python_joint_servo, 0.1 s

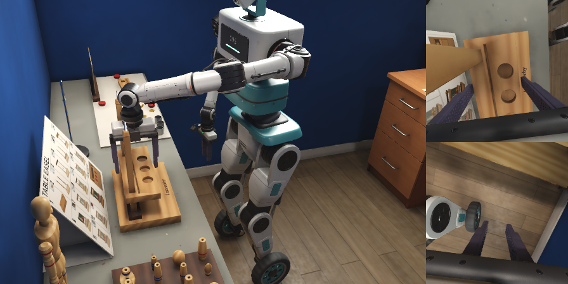R joints -29 41 -37 82 -164 35 -142, 71 -340 487, 0 0 -100, 0 -100 0, 42. L joints 98 19 -116 58 -71 74 114, 597 176 921, 0 0 -100, -98 18 0, 115. Torso joints 396. Base. Camera 898 1264 1728, -40 -74 -54, -89 46 3
right.servo_j([-0.512, 0.711, -0.642, 1.434, -2.854, 0.616, -2.471])
right.gripper.move(0.042)
left.servo_j([1.713, 0.332, -2.032, 1.017, -1.231, 1.300, 1.996])
left.gripper.move(0.115)
torso.move(0.396)
base.move(0.000, 0.000, 0.000)

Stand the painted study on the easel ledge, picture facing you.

left.servo_j([1.755, 0.357, -2.025, 1.069, -1.225, 1.324, 2.017])
